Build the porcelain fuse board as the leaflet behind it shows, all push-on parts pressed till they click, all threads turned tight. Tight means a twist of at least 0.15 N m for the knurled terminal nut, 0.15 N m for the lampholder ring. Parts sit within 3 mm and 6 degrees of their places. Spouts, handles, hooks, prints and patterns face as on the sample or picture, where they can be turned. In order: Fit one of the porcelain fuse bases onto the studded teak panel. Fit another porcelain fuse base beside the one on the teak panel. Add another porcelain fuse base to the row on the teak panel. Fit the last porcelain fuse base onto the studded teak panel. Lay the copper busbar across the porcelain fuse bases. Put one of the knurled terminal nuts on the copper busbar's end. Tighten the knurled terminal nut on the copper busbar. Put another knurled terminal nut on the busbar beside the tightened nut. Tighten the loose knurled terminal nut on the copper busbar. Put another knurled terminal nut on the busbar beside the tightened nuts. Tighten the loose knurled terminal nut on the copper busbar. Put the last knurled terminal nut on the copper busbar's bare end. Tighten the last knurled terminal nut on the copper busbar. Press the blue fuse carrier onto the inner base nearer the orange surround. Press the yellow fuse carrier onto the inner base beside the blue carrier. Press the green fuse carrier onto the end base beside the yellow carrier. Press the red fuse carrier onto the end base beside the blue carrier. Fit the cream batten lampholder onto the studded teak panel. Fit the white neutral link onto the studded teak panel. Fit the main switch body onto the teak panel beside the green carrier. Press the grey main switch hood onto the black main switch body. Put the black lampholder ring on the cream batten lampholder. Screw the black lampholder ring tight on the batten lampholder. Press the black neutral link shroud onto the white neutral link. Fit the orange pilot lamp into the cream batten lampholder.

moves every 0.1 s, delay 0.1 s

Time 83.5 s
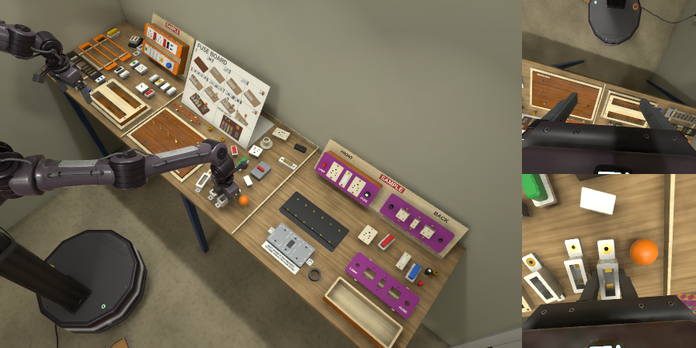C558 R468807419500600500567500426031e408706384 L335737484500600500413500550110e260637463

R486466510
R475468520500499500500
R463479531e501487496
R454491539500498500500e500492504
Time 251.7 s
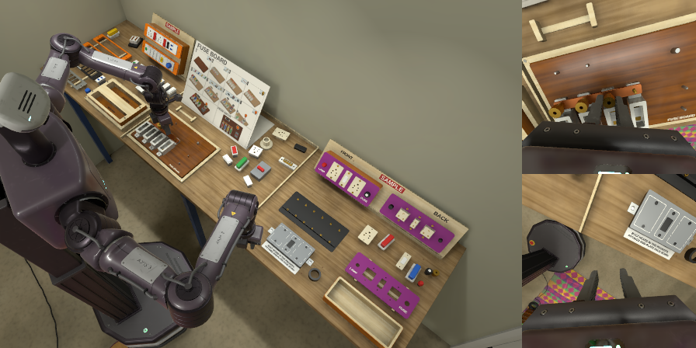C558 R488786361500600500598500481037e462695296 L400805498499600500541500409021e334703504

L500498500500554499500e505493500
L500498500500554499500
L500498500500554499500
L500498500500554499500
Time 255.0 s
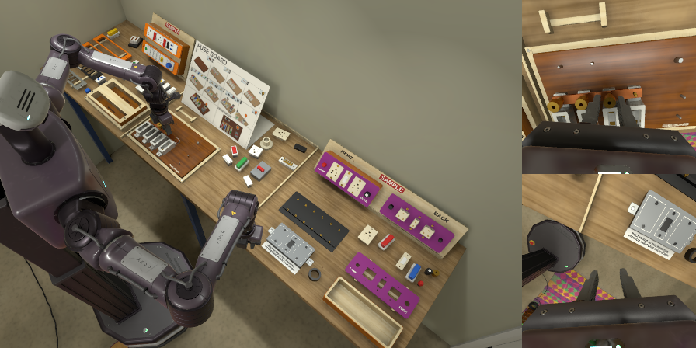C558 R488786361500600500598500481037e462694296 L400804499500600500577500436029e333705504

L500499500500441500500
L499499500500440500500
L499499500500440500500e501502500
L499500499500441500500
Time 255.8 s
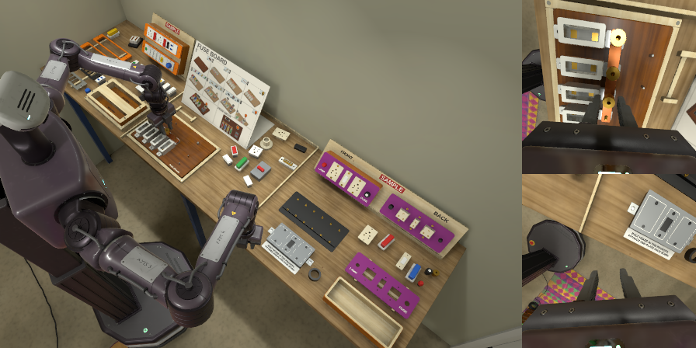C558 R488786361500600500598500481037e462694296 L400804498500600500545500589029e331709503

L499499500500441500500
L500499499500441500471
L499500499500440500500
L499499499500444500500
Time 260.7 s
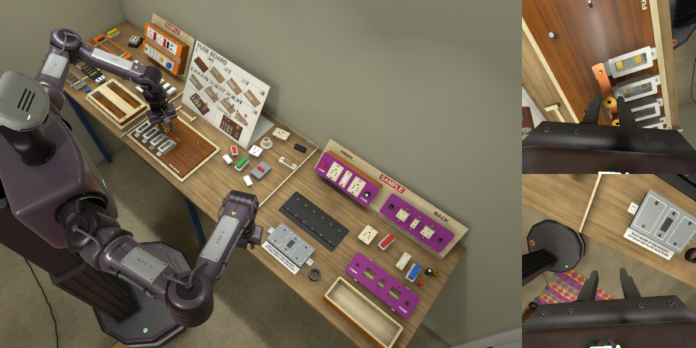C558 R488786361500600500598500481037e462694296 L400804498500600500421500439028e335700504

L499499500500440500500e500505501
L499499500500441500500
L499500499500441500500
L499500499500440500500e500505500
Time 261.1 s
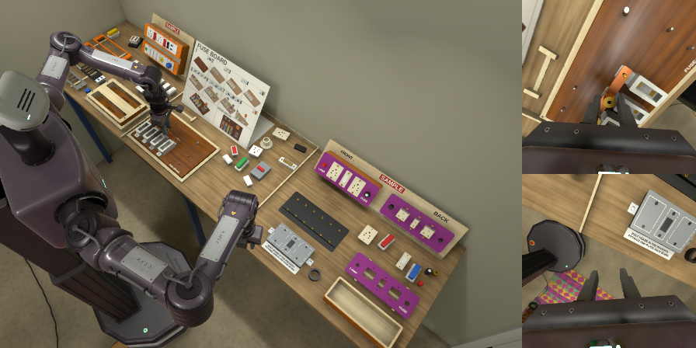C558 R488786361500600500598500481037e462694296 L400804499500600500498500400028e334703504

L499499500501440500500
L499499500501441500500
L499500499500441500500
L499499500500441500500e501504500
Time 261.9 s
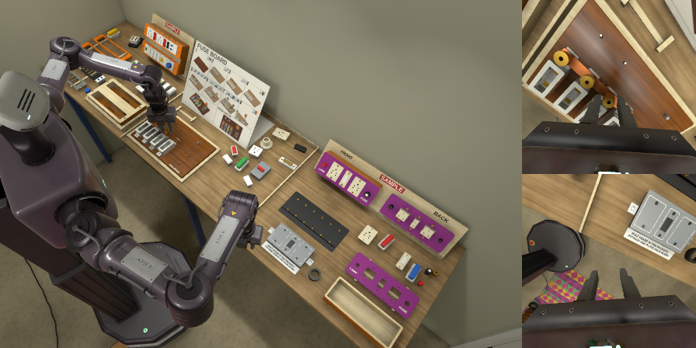C558 R488786361500600500598500481037e462694296 L400804499500600500598500521028e332707504

L499499500500441500500
L499499500500441500500
L499499499500440500500
L499500499500440500500e502502500
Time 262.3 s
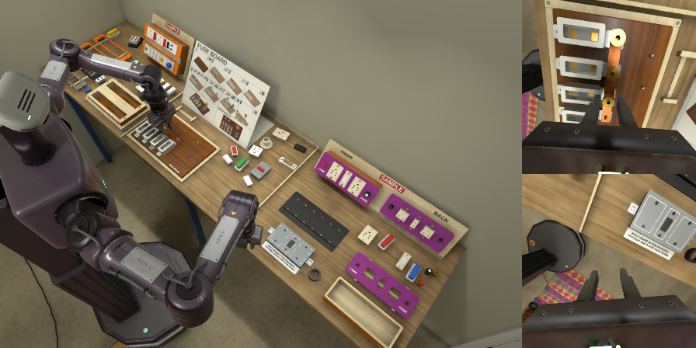C558 R488786361500600500598500481037e462694296 L400804499500600500545500589028e331709503

L499500500500441500500
L499499499500441500472
L499499499500440500500
L499499500500445500500
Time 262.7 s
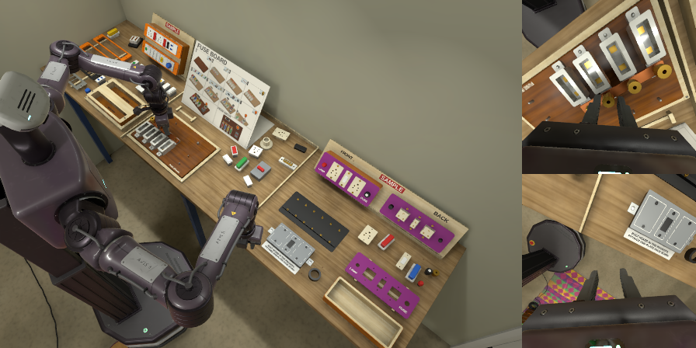C558 R488786361500600500598500481037e462694296 L400804499500600500468500595028e331710503

L499500500500466500500
L499500499500488500500
L499500500500498500500
hold
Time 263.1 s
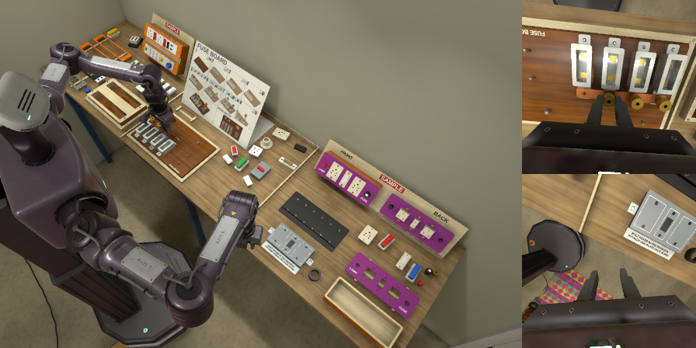C558 R488786361500600500598500481037e462694296 L400804499500600500425500566019e330711503

hold
hold
L499500500500523500500e504495501
L499500499500546500500
L499500500500554500500
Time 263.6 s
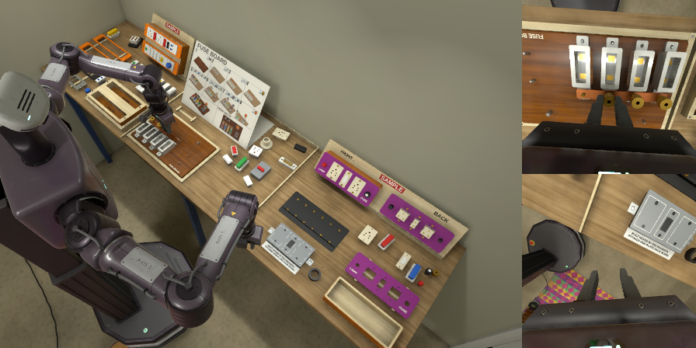C558 R488786361500600500598500481037e462694296 L400804499500600500442500582019e331710503

L499500500500555500500
L498500500500555500500
L498500500500555500500e504494501
L498500500500555500500
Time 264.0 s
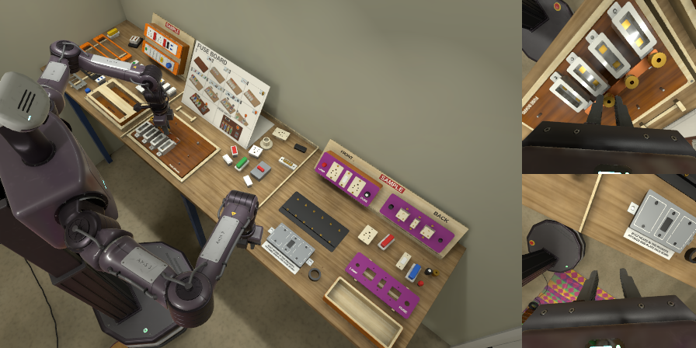C558 R488786361500600500598500481037e462694296 L400804498500600500521500598019e331708504

L499500500500555500500
L499500500500554500500
L499500501500552500500
L499500501500540500500
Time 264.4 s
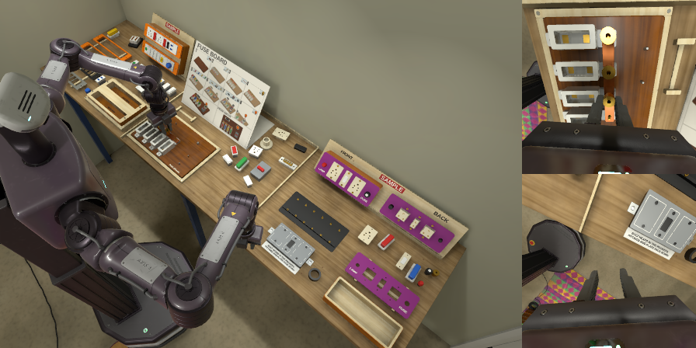C558 R488786361500600500598500481037e462694296 L400804498500600500586500551019e332707504

L499499501500526500500
L499499501500519500500e503497500
L499499501500518500500
L499499501500518500500
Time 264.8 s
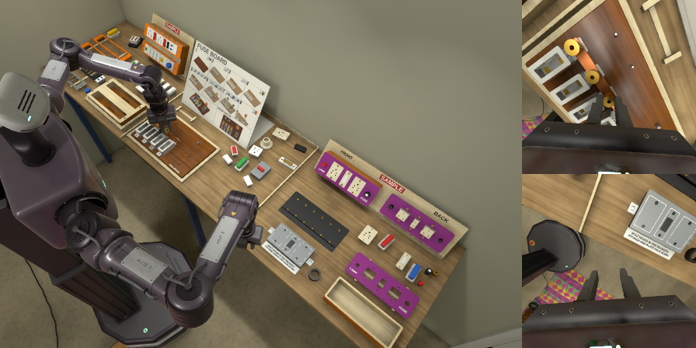C558 R488786361500600500598500481037e462693296 L400804498500600500599500513019e332706504

L499499501500520500500
L499499501500533500500
L499499501500544500500e505493501
L499499501500538500500
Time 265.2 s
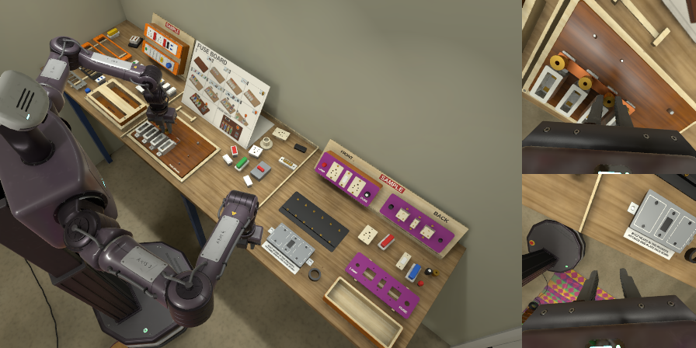C558 R488786361500600500598500481037e462694296 L400804498500600500596500471019e333705504

L499499501500526500500
L500499501500519499500
L500499501500518499500
L500499501500518500500
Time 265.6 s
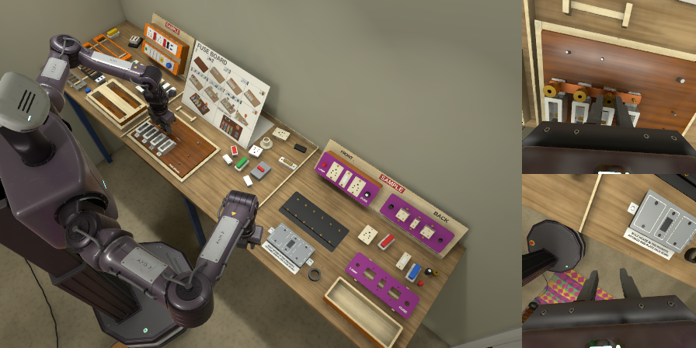C558 R488786361500600500598500481037e462694296 L400804498500600500577500436019e333704504

L500499501500520500500
L500499501500533499500
L500499501500544499500
L500499501500538499500
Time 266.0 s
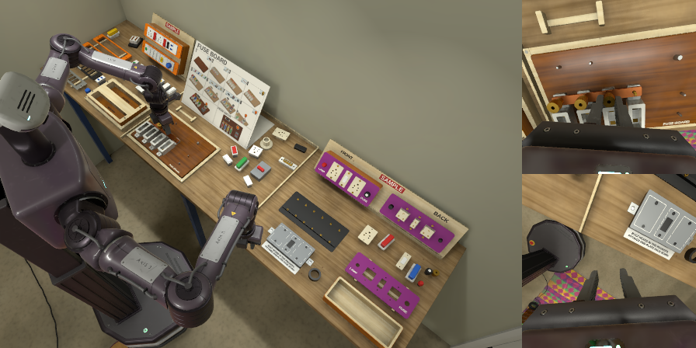C558 R488786361500600500598500481037e462694296 L400804498499600500543500410019e334703504

L500499500500526499500
L500499500500519499500e505496501
L500499500500518499500
L500499500500518499500
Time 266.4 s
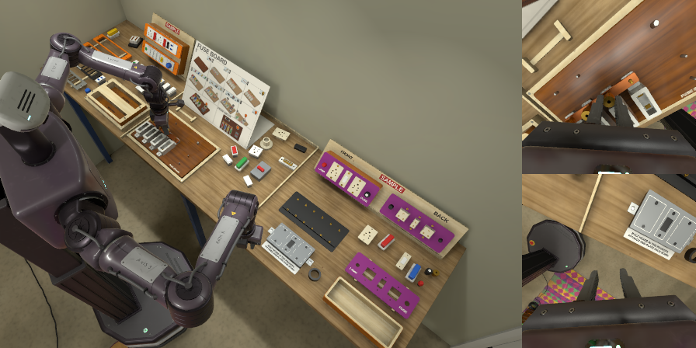C558 R488786361500600500598500481037e462694296 L400804498499600500505500400019e334702504

L500499500500518499500
L500499500500518499500
L500499500500518499500
L500499500500518500500
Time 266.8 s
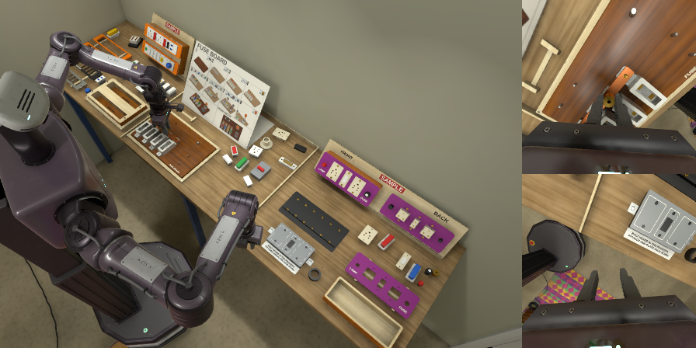C558 R488786361500600500598500481037e462694296 L400804498500600500477500403019e334701504

L500499500500518500500
L500499500500518499500
L500499500500520499500
L500499500500533500500
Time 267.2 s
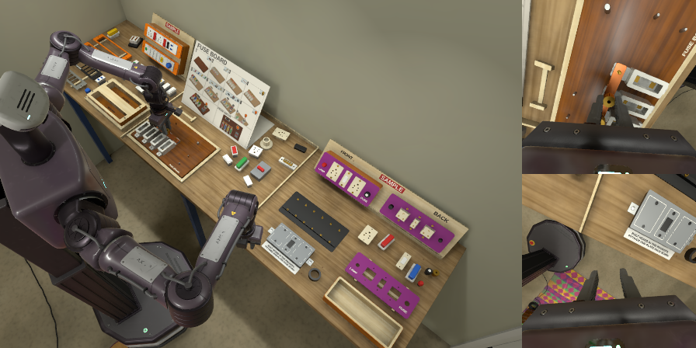C558 R488786361500600500598500481037e462694296 L400804499500600500451500413019e334701504

L500499500500544500500e506494500
L500499500500538500500
L500499500500526500500
L499499499500519500500
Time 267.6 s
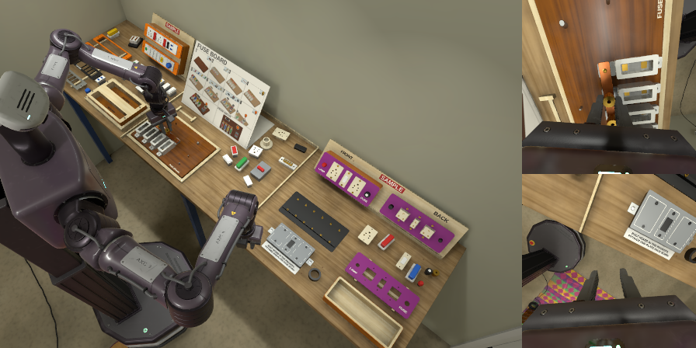C558 R488786361500600500598500481037e462694296 L400804499500600500413500450019e335699504

L499499499500518500500
L499499499500518500500
L499499499500517500510
L499499499500510500509
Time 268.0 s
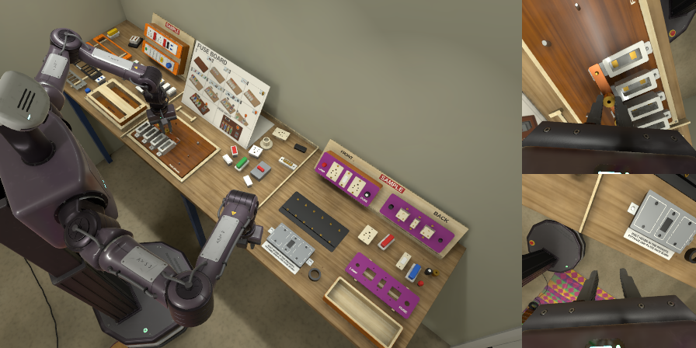C558 R488786362500600500598500481037e462694296 L400804499500600500403500476019e336698504

hold
hold
L499499499500500500500
hold
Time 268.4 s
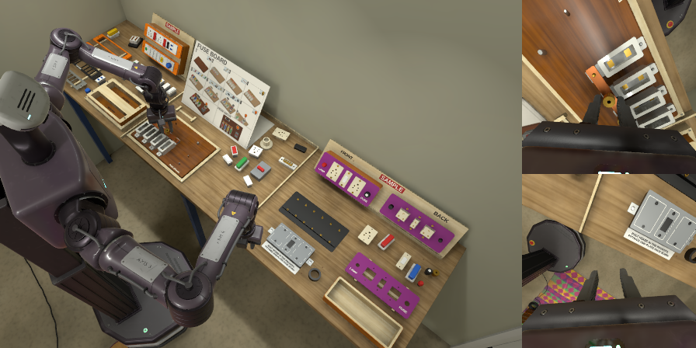C558 R488786361500600500598500481037e462694296 L400804498500600500402500482028e336698504

hold
hold
L499500500500475500500e503500500
L499499500500450500500
L499499500500442500500
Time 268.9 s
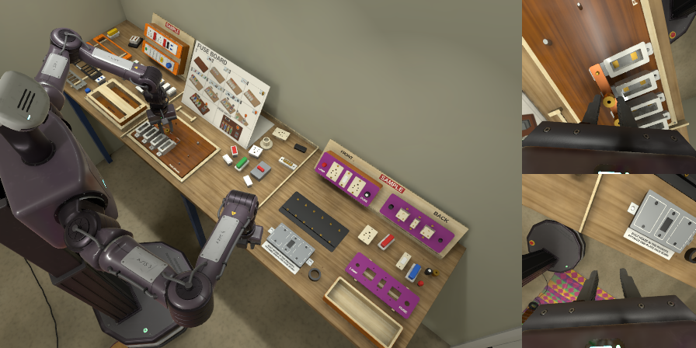C558 R488786361500600500598500481037e462694296 L400804499500600500415500448028e335699504

L499500499500441500500
L499500499500440499500
L499499500500440500500e499505500
L499499500500441500500
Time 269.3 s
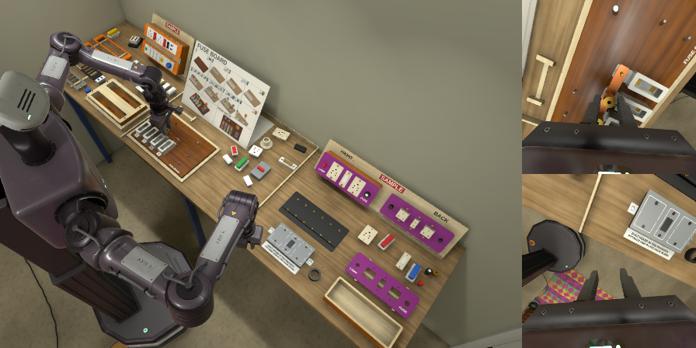C558 R488786361500600500598500481037e462694296 L400804499500600500488500401028e334702504

L499500499500441500500
L499500500500441500500e500505500
L499499500500441500500
L499499499500440500500
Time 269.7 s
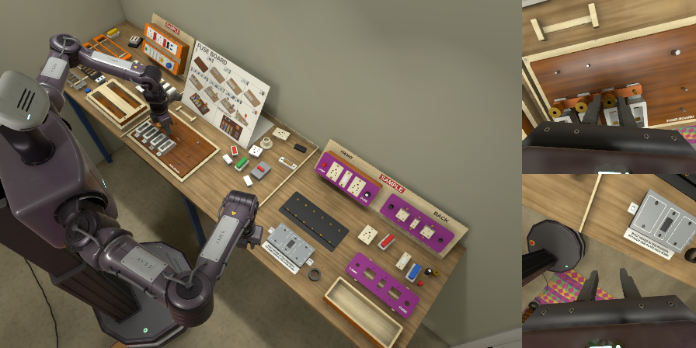C558 R488786361500600500598500481037e462694296 L400804499500600500570500428028e333704504

L499499499500440500500e502504500
L499499500500441500500
L499499500500441500500
L499500499500441501500
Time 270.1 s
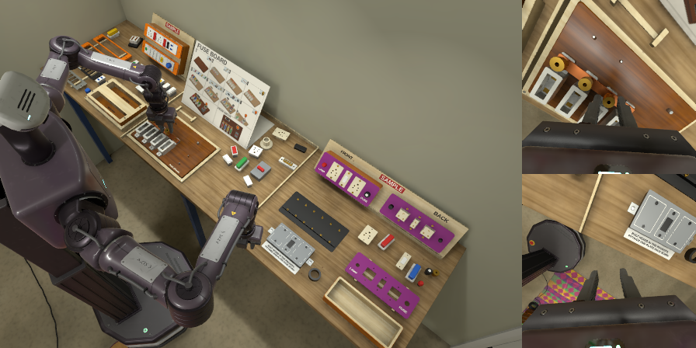C558 R488786361500600500598500481037e462694296 L400804499500600500600500499028e332705504

L499500499500441500500e503502500
L499500499500441500500
L499499500500440500500
L499499500500440500500
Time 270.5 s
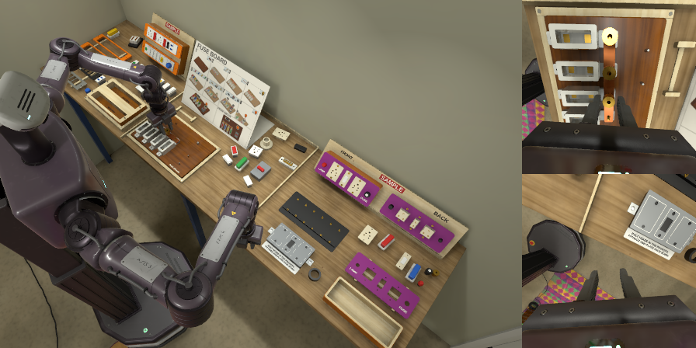C558 R488786361500600500598500481037e462694296 L400804498500600500554500584028e331708504

L499499500500441500500
L499500499500441500500
L499500499500440500472e503502500
L499499499500440500500
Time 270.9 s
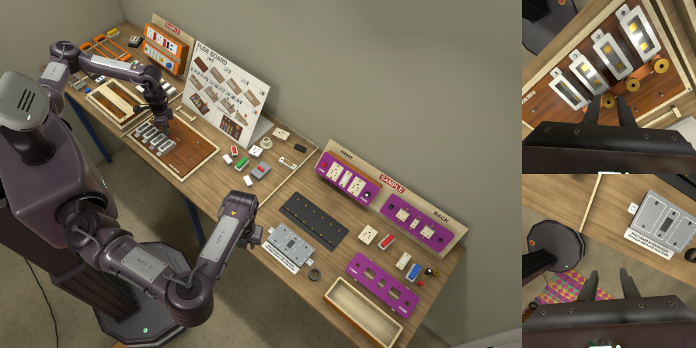C558 R488786361500600500598500481037e462694296 L400805499500600500468500595028e331710503

L500499499500445500500
L499500500500466500500
L499499500500488500500
L499499500
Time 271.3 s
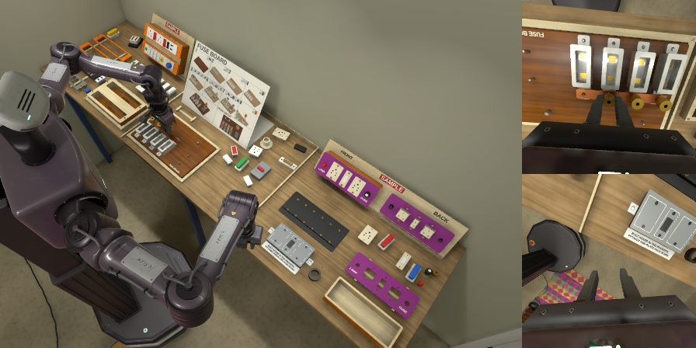C558 R488786361500600500598500481037e462694296 L400804498500600500424500566020e331711503

hold
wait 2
L499499500500523499500
L499499500500546499500
L499499500500554500500e504494501
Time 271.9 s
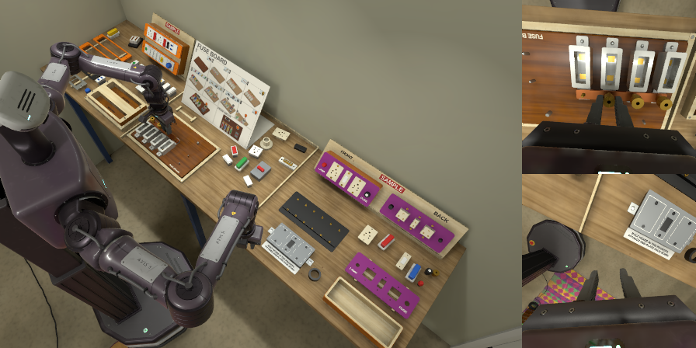C558 R488786361500600500598500481037e462694296 L400804498500600500442500581020e330711503

L499499500500555500500
L499499500500555500500
L499499500500555500500
L499499500500555500500
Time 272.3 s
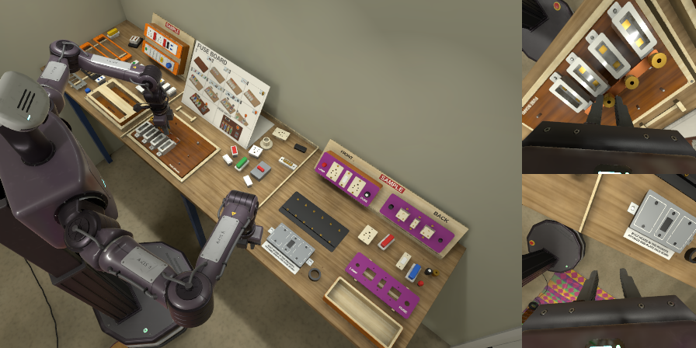C558 R488786361500600500598500481037e462694296 L400805498500600500521500598020e331709503

L499499500500555500500e505494501
L499499500500555500500
L499499500500552500500
L499499500500539500500
